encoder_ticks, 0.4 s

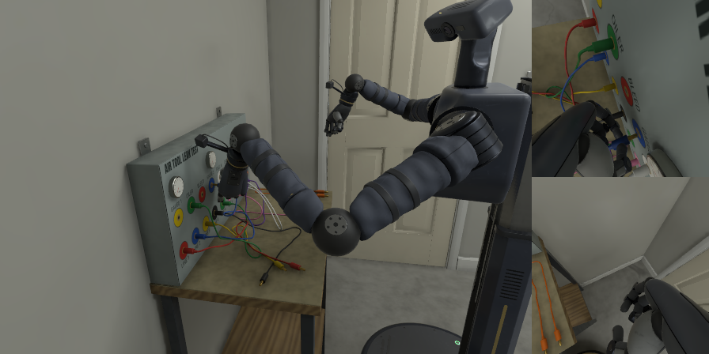R joints 55 70 -35 119 79 -97 91, 467 -302 1050, -8 52 -85, 70 -58 -42, 11, tips 17 28 106, 17 66 108, 6 43 74, -10 40 66, -22 39 60. L joints 53 40 -30 91 58 -89 149, 663 246 1018, 61 -67 -42, 5 -50 87, 1, tips 18 -35 107, 19 -57 109, 7 -45 61, -11 -44 55, -22 -42 50. Torso joints 682. Base. Camera 170 988 1369, 40 -85 -35, -91 -41 -5
2678,2845,1651,3403,2946,949,3080,11,17,28,106,17,66,108,6,43,74,-10,40,66,-22,39,60,2650,2499,1704,3086,2710,1030,3741,1,18,-35,107,19,-57,109,7,-45,61,-11,-44,55,-22,-42,50,682,0,0,2048

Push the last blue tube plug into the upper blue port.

2678,2845,1651,3403,2946,949,3080,11,17,29,107,17,65,108,6,43,74,-10,40,66,-21,39,60,2654,2498,1702,3082,2710,1024,3741,0,19,-48,99,21,-42,99,7,-45,62,-11,-44,56,-22,-41,51,682,0,0,2048
